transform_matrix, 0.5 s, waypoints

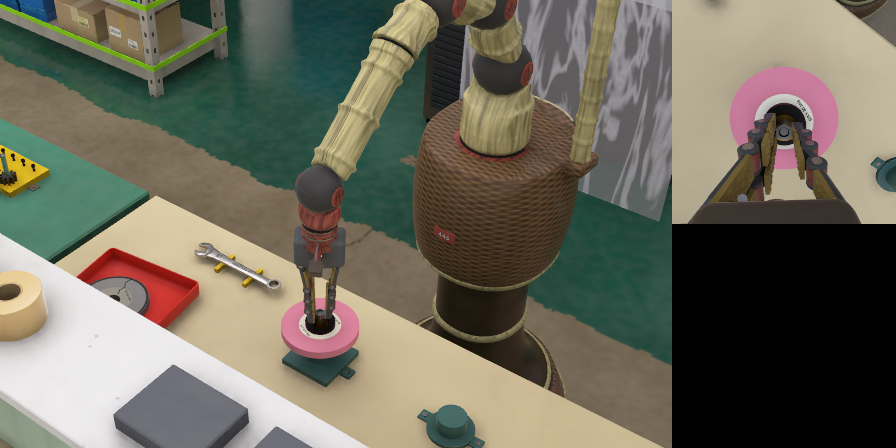R 703 71 139, 1 0 -100, -64 77 -1, 18. Camera 1714 1014 1431, -59 -52 -62, -67 74 0
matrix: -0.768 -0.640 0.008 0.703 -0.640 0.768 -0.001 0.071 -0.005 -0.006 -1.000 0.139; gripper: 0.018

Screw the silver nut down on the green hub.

matrix: -0.807 -0.591 0.007 0.703 -0.591 0.807 -0.002 0.071 -0.004 -0.006 -1.000 0.139; gripper: 0.029
